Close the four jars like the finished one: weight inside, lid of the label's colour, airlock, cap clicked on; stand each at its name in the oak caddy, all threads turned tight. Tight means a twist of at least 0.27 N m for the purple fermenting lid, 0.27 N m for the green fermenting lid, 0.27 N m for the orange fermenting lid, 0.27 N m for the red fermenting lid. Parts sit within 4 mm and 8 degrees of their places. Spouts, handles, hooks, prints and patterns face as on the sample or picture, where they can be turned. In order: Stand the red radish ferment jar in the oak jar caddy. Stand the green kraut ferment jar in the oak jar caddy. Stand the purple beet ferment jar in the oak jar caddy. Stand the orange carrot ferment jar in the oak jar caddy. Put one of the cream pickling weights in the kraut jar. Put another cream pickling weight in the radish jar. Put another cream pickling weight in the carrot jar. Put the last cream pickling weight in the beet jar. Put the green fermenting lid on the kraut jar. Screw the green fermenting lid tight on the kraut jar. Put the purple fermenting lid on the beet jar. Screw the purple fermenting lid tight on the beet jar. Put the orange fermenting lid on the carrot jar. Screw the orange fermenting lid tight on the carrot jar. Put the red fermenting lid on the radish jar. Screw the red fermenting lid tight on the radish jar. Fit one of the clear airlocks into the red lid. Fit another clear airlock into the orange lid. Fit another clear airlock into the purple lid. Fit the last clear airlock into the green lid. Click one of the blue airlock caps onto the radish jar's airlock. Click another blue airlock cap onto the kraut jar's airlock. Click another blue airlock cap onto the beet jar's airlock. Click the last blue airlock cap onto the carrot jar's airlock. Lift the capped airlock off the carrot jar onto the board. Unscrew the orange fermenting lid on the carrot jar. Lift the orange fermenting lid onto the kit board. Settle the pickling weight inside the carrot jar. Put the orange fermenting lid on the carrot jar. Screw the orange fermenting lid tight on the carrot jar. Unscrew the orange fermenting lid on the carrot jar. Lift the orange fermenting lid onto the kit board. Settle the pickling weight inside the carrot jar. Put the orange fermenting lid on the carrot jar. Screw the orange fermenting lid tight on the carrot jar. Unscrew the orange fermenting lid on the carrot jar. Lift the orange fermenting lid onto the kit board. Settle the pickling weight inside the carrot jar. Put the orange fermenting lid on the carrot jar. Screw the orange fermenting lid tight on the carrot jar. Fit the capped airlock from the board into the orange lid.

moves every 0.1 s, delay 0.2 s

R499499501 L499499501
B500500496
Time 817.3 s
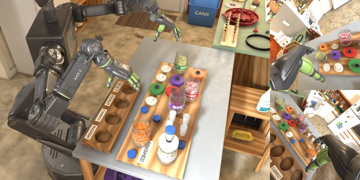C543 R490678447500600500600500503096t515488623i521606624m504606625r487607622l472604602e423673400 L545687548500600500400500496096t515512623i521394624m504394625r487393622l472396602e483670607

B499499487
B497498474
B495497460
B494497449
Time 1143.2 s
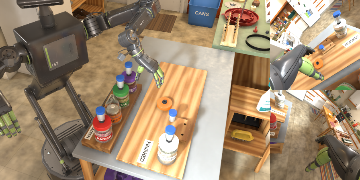C543 R391679400500600500565500424096t515488623i521606624m504606625r487607622l472604602e313674422 L520699475500600500407500537094t515508624i521399626m504399626r488397622l472400605e522644557

L532542514500490500500
L523547510499493499500e504518501
L514546506499496499500
L506536503
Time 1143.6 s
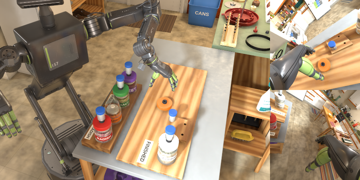C543 R391679400500600500565500424096t515488623i521606624m504606625r487607622l472604602e313674422 L537714482499600500402499520094t515508624i521399626m504399626r488397622l472400605e525653562

L502523501500499500500
L500511501
L499505501
L499501501
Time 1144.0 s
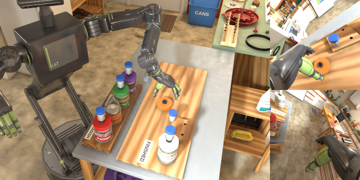C543 R391679400500600500565500424096t515488623i521606624m504606625r487607622l472604602e313674422 L541730483500600500401500516094t515508624i521399626m504399626r488397622l472400605e526658560

hold
hold
L498507500
L497515498
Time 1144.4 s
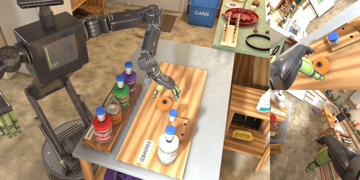C543 R391679400500600500565500424096t515488623i521606624m504606625r487607622l472604602e313674422 L541731483500600500401500516094t515508624i521399626m504399626r488397622l472400605e526659560

L497519499
L499518500e501505493
L500517501
L500514501
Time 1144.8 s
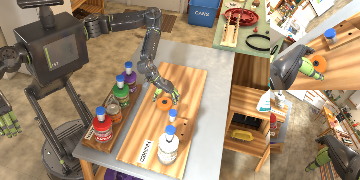C543 R391679400500600500565500424096t515488623i521606624m504606625r487607622l472604602e313674422 L540739483500600500401500516094t515508624i521399626m504399626r488397622l472400605e527662557

L499509502
hold
hold
hold
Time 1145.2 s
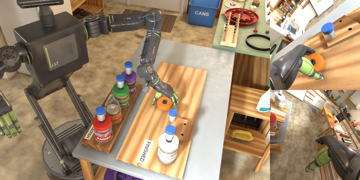C543 R391679400500600500565500424096t515488623i521606624m504606625r487607622l472604602e313674422 L540743482500600500401500516094t515508624i521399626m504399626r488397622l472400605e527664556

Lt500487500i500512500m500511500r500511500l500509504
hold
Lt500492500i500507500m500505500r500505500l500502501
Lt500490501i500502501m500502500r500504500l500501501
Lt501472499i500511501m500507500
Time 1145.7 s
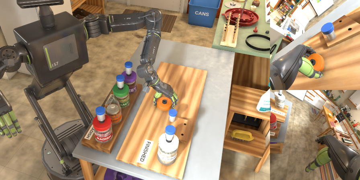C543 R391679400500600500565500424096t515488623i521606624m504606625r487607622l472604602e313674422 L540743482500600500401500516075t515498624i521409626m504407626r488407622l472408608e527664556

L500499501t503456493i500522499m500513499
L500492501t503453489i499526498m500516498r500507500
L500480501t503452488i499528497m500519498l500502501
L496465499l500503501
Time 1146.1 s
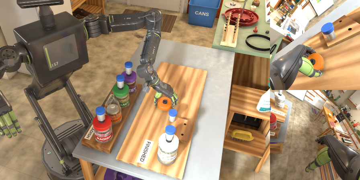C543 R391679400500600500565500424096t515488623i521606624m504606625r487607622l472604602e313674422 L540743483500600500401500516070t516493625i521409626m504406626r487408622l472408608e527664556

L490453497500499500500t502456489i500526497m501518498r501507500e497480503
L481449494500497500500t501460491i500522498m501517498r501506500e496476494
L471452489500495500500t500466494i499518499m501514498r501505500e495475483
L462461484501494500500t499474497i499513500m501510499r501504500e495477472
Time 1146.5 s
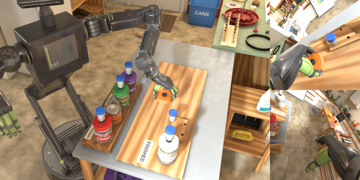C543 R391678400500600500565500424096t515488623i521606624m504606625r487607622l472604602e313674422 L538727481500600500401500514070t516493625i521410626m503407625r487410622l472411609e526658558

L455471481501493500500t498483499i499508500m501507500r501503500e493480462
L451480480500492500500t498488499i500506500m501505500r501502500e490482456
L449486479500492500500t498492500i500504500m500504500r500501500e487485452
L448488479500492500500t499490500i499505500m500506500e482485449
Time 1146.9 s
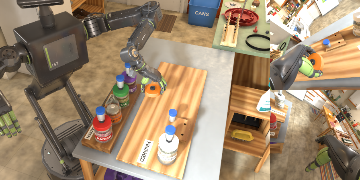C543 R391679400500600500565500424096t515488623i521606624m504606625r487607622l472604602e313674422 L521712474500600500400500505071t515495625i521410626m504407625r488410622l472411609e524649547

L448489479500492501500t499488500e475478450
L449489480500492501500t500480500i499508501m500508500r500502500e467472453
L450489480500492500500t501478499i500509501e461472456
L455491483500493500500t501477498i500511500m501510499l500501500e460475463
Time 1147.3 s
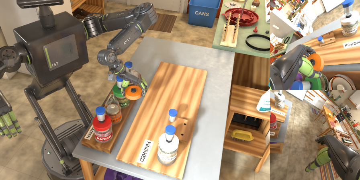C543 R391679400500600500565500424096t515488623i521606624m504606625r487607622l472604602e313673422 L496706463500600500400500491072t514496625i521410625m504407625r487410622l472411609e512637521

L463493486500495500500t501471497i499515500m501512499r501504500e467483471
L475499491500496501500t501468496i499517499m501513499e479494479
L486506495t501470496i499515499
L493509498500499501500t501472497i499514499m500512499
